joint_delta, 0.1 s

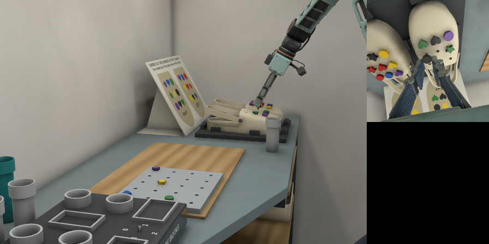R joints 39 22 -18 100 40 49 -80, 442 -388 127, 46 0 -89, 0 100 0, 19. Torso joints 234. Base. Camera 258 1241 401, 27 -94 -21, -96 -28 0

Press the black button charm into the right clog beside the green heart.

R500501501502501497499490
